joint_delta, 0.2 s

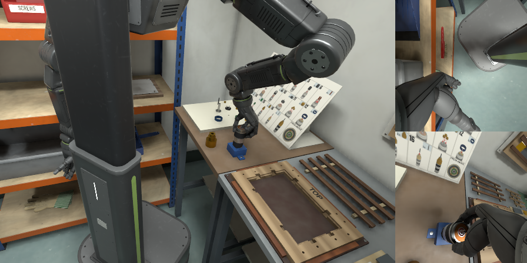R joints 0 70 -62 125 16 -76 142, 230 -318 896, -8 27 -96, 28 -92 -28, 35, tips 7 16 104, 21 63 105, 5 63 105, -9 36 47, -19 35 42. L joints -25 9 -8 32 10 -25 10, -111 273 625, -81 -5 -58, -56 -18 81, 81, tips 13 10 103, 18 -89 104, 3 -90 105, -11 -90 102, -24 -88 86. Torso joints 927. Base. Camera -521 -512 1375, 75 37 -55, 49 -87 9

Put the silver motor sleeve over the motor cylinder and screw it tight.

R503498503498513499500487t499499500i501501500r500500501l500500500 Lt500500500i500500500m500500500l500500500 B500500500
